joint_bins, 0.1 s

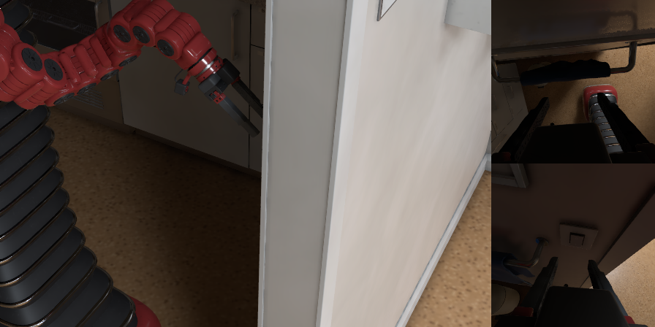R joints -27 13 -28 31 -71 -31 -17, 632 48 1201, 73 7 -67, 10 -100 0, 49. L joints 63 37 -28 4 21 -39 3, 635 324 1246, 0 0 -100, 0 -100 0, 80. Torso joints 835. Camera 1233 -1110 2184, -37 67 -64, 88 48 1

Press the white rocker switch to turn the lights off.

123 129 126 129 119 128 124 255 129 128 128 128 128 128 128 255 128
